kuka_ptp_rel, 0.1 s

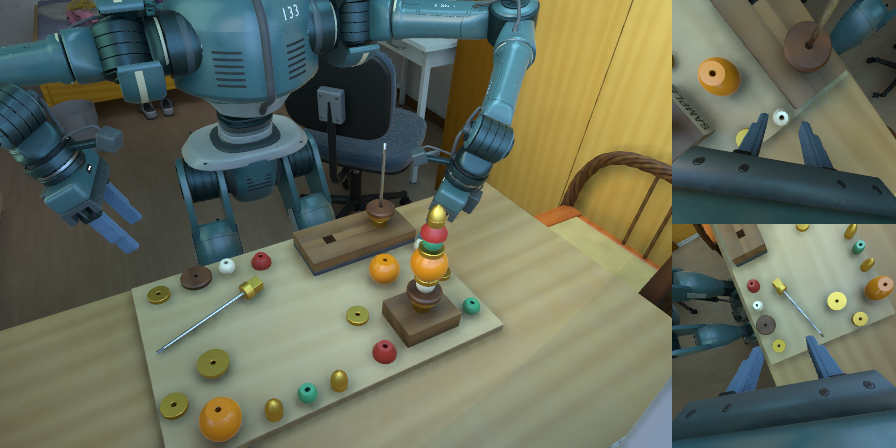R joints 122 90 -117 125 -70 76 -45, 343 -294 972, 8 41 -91, 98 -19 0, 60. L joints 98 48 -116 98 -66 71 -98, 416 202 858, -26 -22 -94, -64 77 0, 44. Torso joints 360. Base. Camera 958 -255 1404, -71 34 -62, 44 90 0

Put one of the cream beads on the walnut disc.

L: PTP_REL {A1 -0.80, A2 -0.36, A3 -0.11, A4 -0.35, A5 -0.41, A6 -0.67, A7 -0.06}
